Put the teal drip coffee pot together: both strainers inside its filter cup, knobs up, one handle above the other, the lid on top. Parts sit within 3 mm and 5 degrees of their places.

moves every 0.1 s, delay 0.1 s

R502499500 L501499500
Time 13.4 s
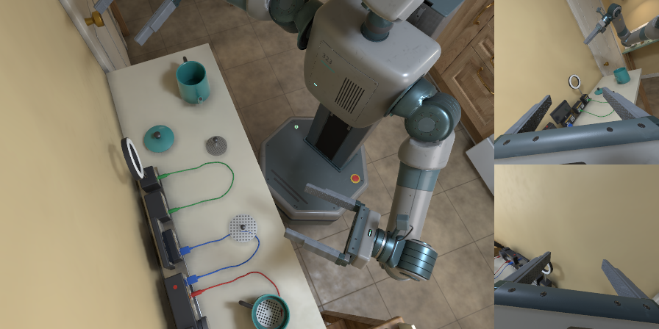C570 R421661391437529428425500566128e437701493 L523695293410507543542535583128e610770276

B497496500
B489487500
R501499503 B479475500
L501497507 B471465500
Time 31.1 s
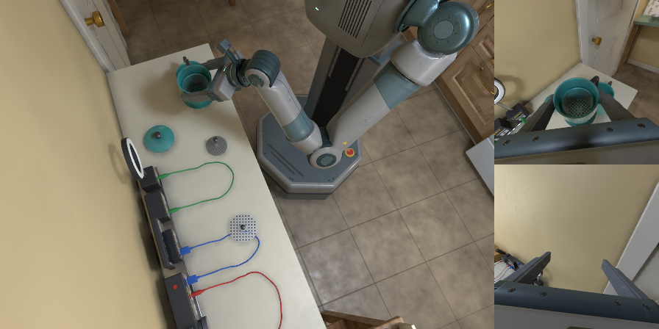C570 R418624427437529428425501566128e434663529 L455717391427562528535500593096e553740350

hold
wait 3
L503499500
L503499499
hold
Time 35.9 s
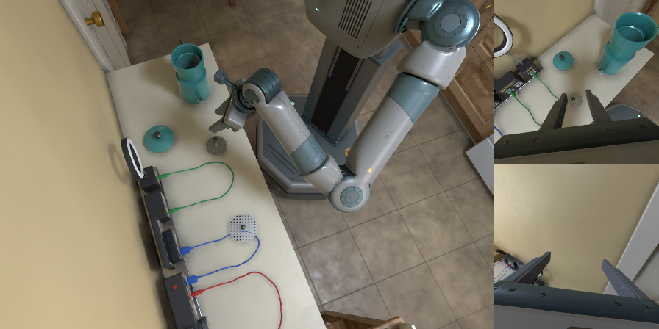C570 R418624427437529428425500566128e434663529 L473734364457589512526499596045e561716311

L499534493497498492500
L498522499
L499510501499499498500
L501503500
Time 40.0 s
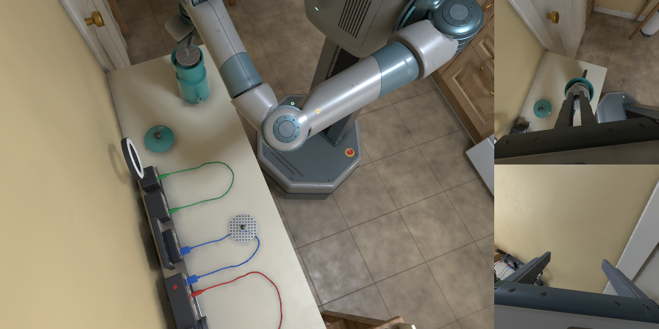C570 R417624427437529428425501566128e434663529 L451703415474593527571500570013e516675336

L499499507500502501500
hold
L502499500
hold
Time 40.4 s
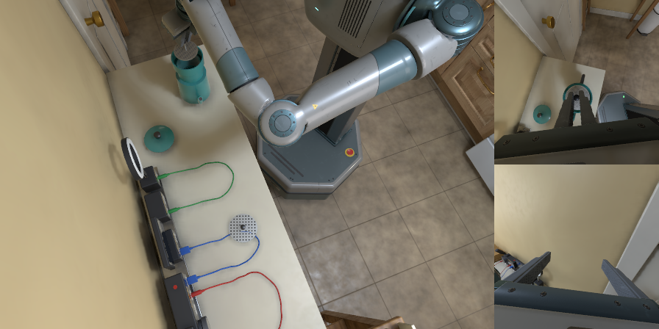C570 R418624427437529428425500566128e434663529 L450703417474593527573500569013e515675337

L502500500e500505502
L501509500
L501519499
L501526498
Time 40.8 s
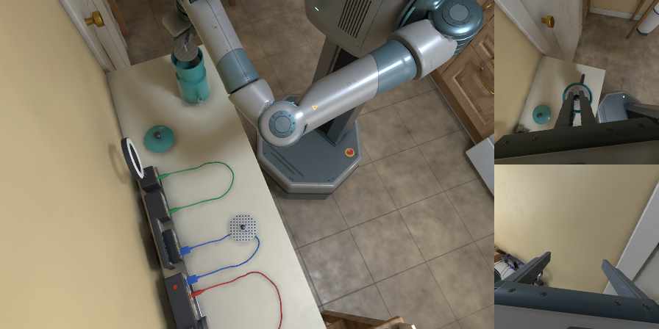C570 R417624427437529428425501566128e434663529 L450706417474593527573500569013e515678337

L502526499
L502522499
L502519500
L502519500
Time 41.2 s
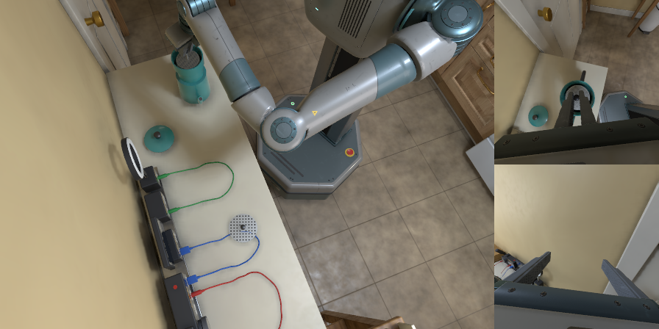C570 R417624427437529428425501566128e434663529 L450715416474593527573500569013e517683337

L502520500
L502523500
L502525500
L502525500
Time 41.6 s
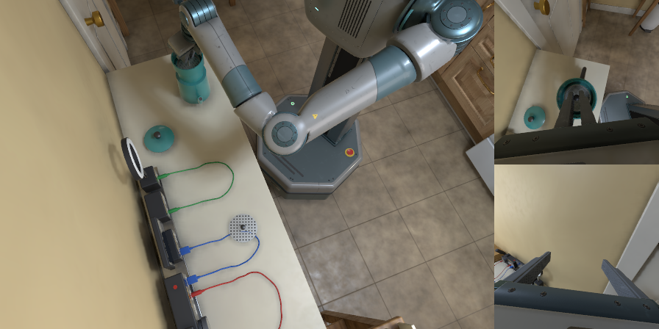C570 R417624427437529428425501566128e434663529 L450724417474593527573500569013e519688336

L501523500
L501518500
L501513500
hold
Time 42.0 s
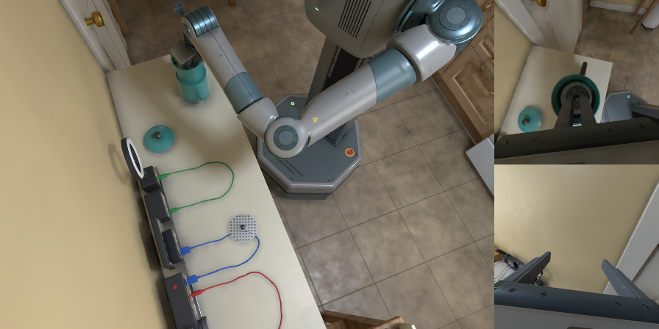C570 R417624427437529428425501566128e434663529 L450731417474593527573500569013e521693336

hold
hold
L502500500500500500510
L502500500500500500509
hold
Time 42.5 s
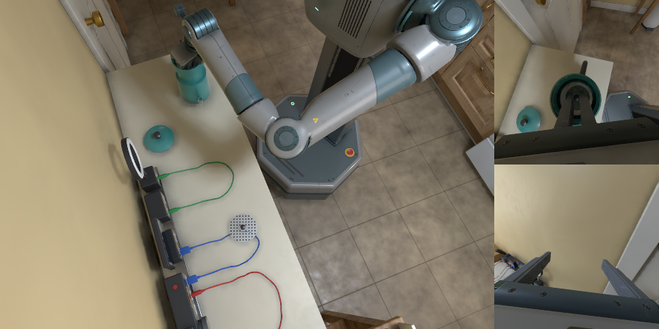C570 R417624427437529428425501566128e434663529 L450732417474593527572500569023e521693336

hold
L502496500
L502486499e497496502
L503475499
L503466498
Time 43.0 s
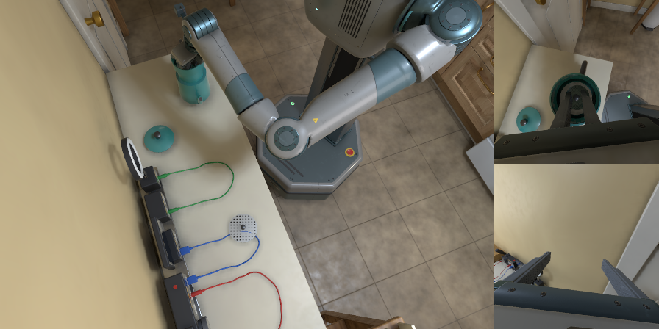C570 R417624427437529428425501566128e434663529 L450729416474593527573500569022e520692336

L504463496
L510466485500497501500
L516472471501494503500
L523481456502490505500
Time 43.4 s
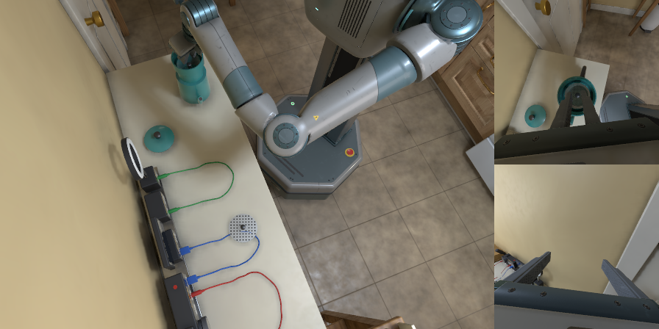C570 R417624427437529428425501566128e434663529 L452717413473592527571501570022e521686332

L527488447502488506500
L529495443502487506500e542514456
L529500442502487506524e546516458
L529506443502486505500e550520461
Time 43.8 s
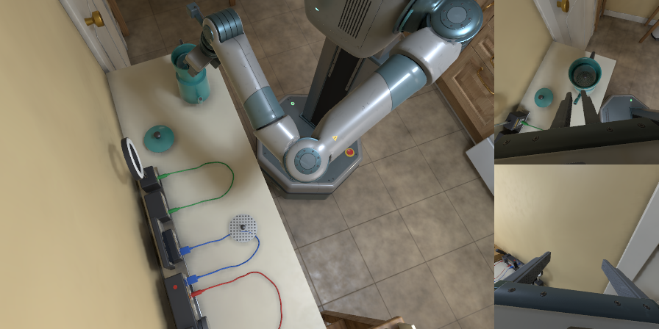C570 R418624427437529428425501566128e434663529 L461713394462589524560504580024e536690315

L529511443501486506500
L529515443501486506500
L529516443501487506500
L529517443502486506500
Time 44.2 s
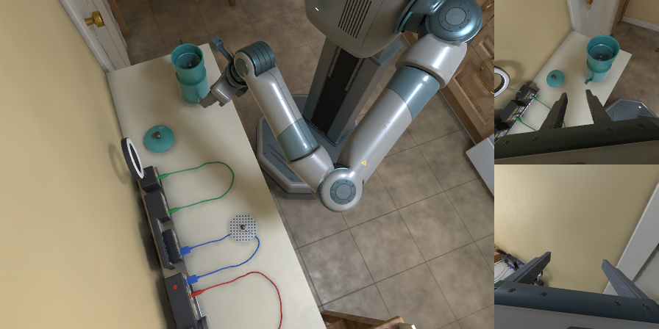C570 R417624427437529428425501566128e434663529 L471718373451585518544506590046e557698302

L529517444502486506500
L528517444502486506500
L529517443501486506500
L529517443501486506500
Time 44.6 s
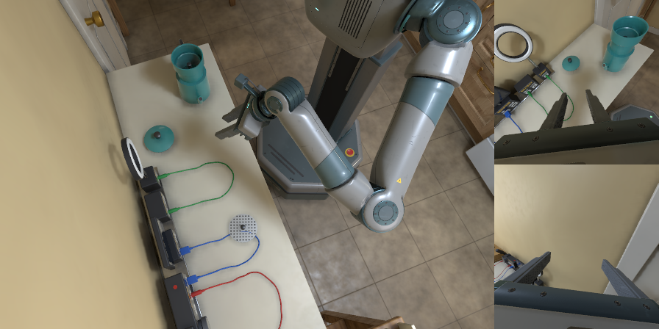C570 R418624427437529428425501566128e434663529 L481724352442581511527506596046e582704294

L529517443502486506500
L529517443502486507500
L529517442501486507500
L529517442501486507500
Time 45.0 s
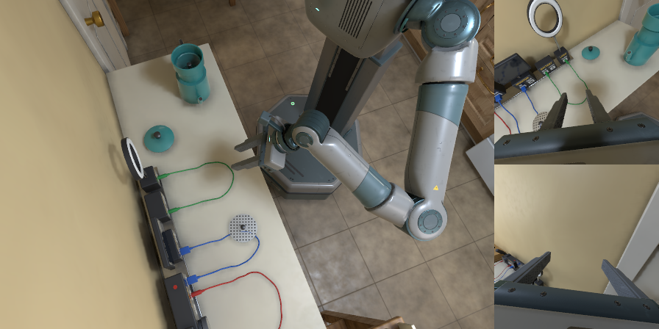C570 R418624427437529428425501566128e434663529 L491730331435576502510505599046e609708292

L529517442501486506500e564495503
L528519443502486506500
L525521444502487506500
L515526450501487506500
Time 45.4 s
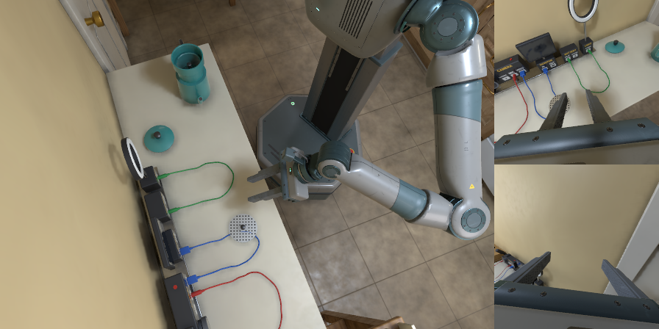C570 R418623427437529428425501566128e434663529 L501737310429570492492503600046e631706294

L504530460501488506500
L494529475501489505500
L489524487501492504500
L491513496
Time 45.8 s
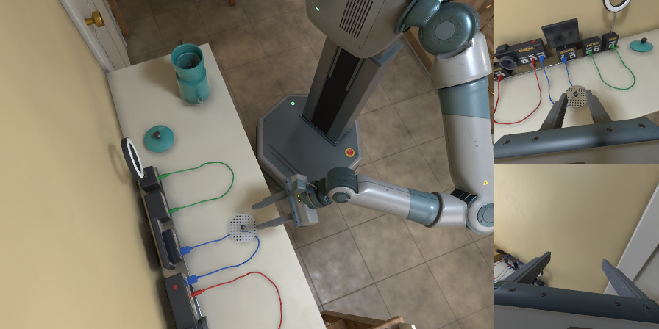C570 R418624426437529428425500566128e434663529 L502748297427566483478500598046e635712299

hold
L500500500
hold
hold
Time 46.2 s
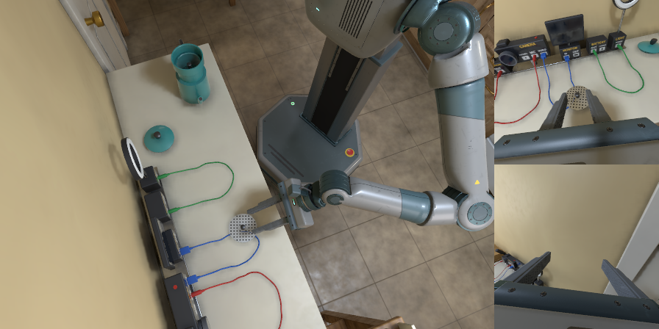C570 R418624427437529428425501566128e434663529 L500750296426565481475500597046e634714300

hold
hold
L500499501
hold
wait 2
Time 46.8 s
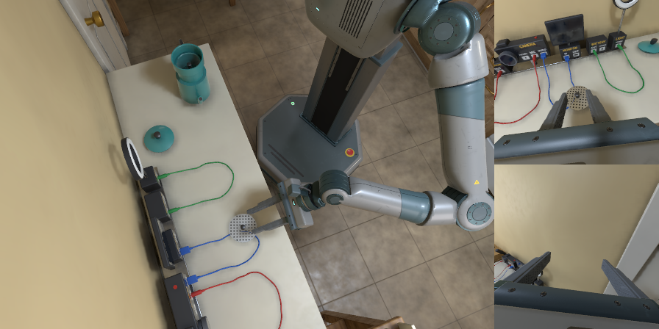C570 R418624427437529428425500566128e434663529 L499750296426565481475500597046e633714300

L495508499500499500500
L490516498e489510504
L485523497500499501500e485514505
L485523496e486513505
L486520497
